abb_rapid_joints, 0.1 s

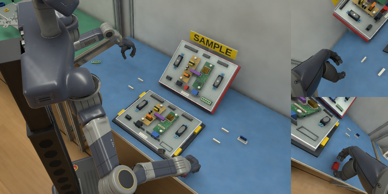R joints 80 68 -122 79 95 -22 -35, 451 -358 836, 0 0 -100, 90 45 0, 39, tips 15 20 125, 24 74 125, 6 74 125, -10 40 66, -21 39 60. L joints 105 40 -91 108 35 -66 11, 417 397 954, 0 0 -100, -98 -21 0, 30, tips 15 -25 125, 23 -69 125, 7 -69 126, -10 -40 66, -21 -39 59. Torso joints 689. Base. Camera 61 -861 1978, 24 64 -73, 94 -34 1
T_ROB_R: MoveAbsJ [80.3,67.7,-122.4,79.3,94.5,-21.8,-34.8], vmax, fine, tool0;
T_ROB_R: g_MoveTo 39.3;
T_ROB_R: Set_thumb [14.6,19.8,124.7];
T_ROB_R: Set_index [24.1,73.9,125.1];
T_ROB_R: Set_middle [6.2,74.1,125.3];
T_ROB_R: Set_ring [-9.7,40.3,66.1];
T_ROB_R: Set_little [-21.5,38.9,60.0];
T_ROB_L: MoveAbsJ [104.7,40.1,-91.2,107.9,34.8,-66.4,10.5], vmax, fine, tool0;
T_ROB_L: g_MoveTo 29.5;
T_ROB_L: Set_thumb [15.5,-24.5,124.8];
T_ROB_L: Set_index [23.4,-69.2,125.2];
T_ROB_L: Set_middle [6.5,-68.9,125.6];
T_ROB_L: Set_ring [-9.9,-39.8,65.8];
T_ROB_L: Set_little [-21.2,-38.7,59.4];
Set_torso [688.7];
Set_base [0.0,0.0,0.0];

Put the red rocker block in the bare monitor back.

T_ROB_R: MoveAbsJ [80.3,66.2,-122.2,77.9,94.7,-21.6,-36.3], vmax, fine, tool0;
T_ROB_R: g_MoveTo 39.6;
T_ROB_R: Set_thumb [14.7,19.6,124.7];
T_ROB_R: Set_index [24.0,74.0,125.0];
T_ROB_R: Set_middle [6.2,74.3,125.3];
T_ROB_R: Set_ring [-9.7,40.4,65.3];
T_ROB_R: Set_little [-21.3,39.4,59.4];
T_ROB_L: MoveAbsJ [104.7,40.0,-91.3,107.9,34.8,-66.4,10.5], vmax, fine, tool0;
T_ROB_L: g_MoveTo 29.9;
T_ROB_L: Set_thumb [15.4,-24.7,124.8];
T_ROB_L: Set_index [23.3,-69.3,125.1];
T_ROB_L: Set_middle [6.5,-69.0,125.5];
T_ROB_L: Set_ring [-9.9,-39.7,65.7];
T_ROB_L: Set_little [-21.2,-39.1,58.9];
